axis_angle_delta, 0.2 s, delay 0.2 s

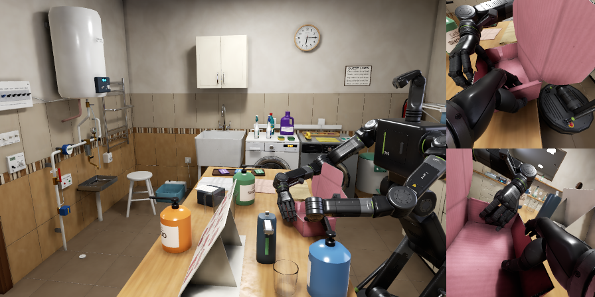R 545 -4 894, -13 49 -86, 36 83 42, 84, tips 29 -3 123, 20 96 125, 4 95 125, -13 96 121, -27 94 107. L 448 107 893, -51 -3 -86, 0 100 -4, 5, tips 16 -37 124, 22 -57 122, 3 -56 118, -13 -56 115, -32 -90 109. Base. Camera 1082 1210 1537, -16 -96 -23, -99 17 -1

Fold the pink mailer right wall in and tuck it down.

right position: -0.4 0.5 -1.6; rotation: 0.85 -0.51 0.13 2.0; gripper: 8.1; thumb: -1.4 0.3 0.1; index: 0.1 -0.1 0.0; middle: 0.0 -0.1 0.0; ring: 0.0 0.0 0.0; little: -0.1 0.3 -0.1
left position: 0.0 0.2 -1.2; rotation: 0.10 0.97 0.21 4.4; gripper: 0.0; thumb: -0.5 -2.1 -0.8; index: -0.1 0.6 -0.3; middle: 0.1 0.7 -0.4; ring: 0.1 0.7 -0.4; little: 0.0 -0.1 -0.1
base: 0.0 0.0 0.0
